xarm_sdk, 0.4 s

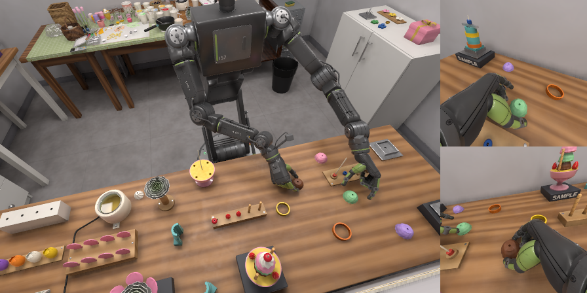R 615 118 16, 27 65 -72, 92 -38 0, 28, tips 15 16 124, 15 75 125, 6 44 70, -10 40 62, -21 39 56. L 715 309 48, 42 -54 -73, -79 -61 0, 53, tips 15 -1 125, 16 -93 126, 6 -44 74, -10 -40 66, -21 -39 60. Base. Camera 968 -242 820, -61 11 -79, 24 97 -6
right.set_servo_cartesian([615.3, 118.2, 16.1, 180.0, -44.3, 67.6])
right.set_gripper_position(251)
right.move_thumb(15.3, 16.0, 124.3)
right.move_index(15.2, 74.7, 125.4)
right.move_middle(6.0, 43.8, 70.2)
right.move_ring(-9.8, 39.8, 62.4)
right.move_little(-20.8, 39.4, 56.0)
left.set_servo_cartesian([714.6, 309.2, 48.0, -179.7, -42.9, -52.7])
left.set_gripper_position(466)
left.move_thumb(15.3, -0.6, 124.6)
left.move_index(15.6, -92.8, 125.7)
left.move_middle(5.8, -43.5, 74.4)
left.move_ring(-9.7, -40.3, 66.2)
left.move_little(-21.3, -39.2, 59.6)
base.move(0.0, 0.0, 0.0)

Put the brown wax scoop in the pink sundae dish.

right.set_servo_cartesian([614.0, 115.3, 31.2, 180.0, -44.2, 67.6])
right.set_gripper_position(116)
right.move_thumb(16.5, 31.4, 121.5)
right.move_index(16.5, 59.7, 122.5)
right.move_middle(6.0, 43.9, 65.3)
right.move_ring(-9.7, 40.3, 57.5)
right.move_little(-21.0, 40.4, 52.5)
left.set_servo_cartesian([714.8, 309.0, 48.0, -179.6, -42.9, -52.8])
left.set_gripper_position(463)
left.move_thumb(15.3, -0.5, 124.6)
left.move_index(15.6, -93.0, 125.7)
left.move_middle(5.8, -43.5, 73.8)
left.move_ring(-9.8, -40.6, 65.5)
left.move_little(-21.0, -39.1, 59.0)
